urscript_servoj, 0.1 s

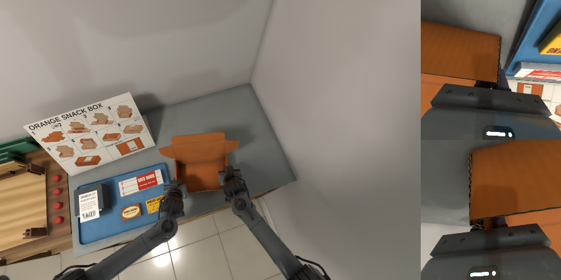R joints 9 6 -51 63 11 -32 27, 465 -15 28, 57 19 -80, -31 95 1, 13. L joints -14 14 -39 83 38 -35 29, 359 197 34, 59 19 -79, -30 95 0, 13. Torso joints 688. Base. Head 12 68. Camera 216 12 976, 37 8 -93, 21 -98 0
servoj([0.1553, 0.1116, -0.8957, 1.0915, 0.1969, -0.5512, 0.4797]) # right
rq_move(219) # right
servoj([-0.2455, 0.2511, -0.6888, 1.4431, 0.6652, -0.6092, 0.5140]) # left
rq_move(220) # left
set_torso([0.688])
set_base([0.000, 0.000, 0.0000])
set_head([0.2087, 1.1859])

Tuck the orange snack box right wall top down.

servoj([0.1440, 0.1196, -0.9007, 1.1020, 0.2172, -0.5419, 0.4742]) # right
rq_move(229) # right
servoj([-0.2505, 0.2557, -0.6911, 1.4568, 0.6637, -0.6120, 0.5097]) # left
rq_move(185) # left
set_torso([0.687])
set_base([0.000, 0.000, -0.0002])
set_head([0.2063, 1.1861])
